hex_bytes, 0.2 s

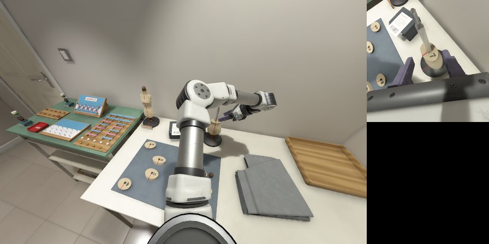R 230 429 555, -56 70 44, 62 0 78, 59. Base. Head 9 40. Camera 652, 0 65 76, 100 0 0

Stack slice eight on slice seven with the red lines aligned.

7DC73D7CF5B57FAA5C76E800800800800800
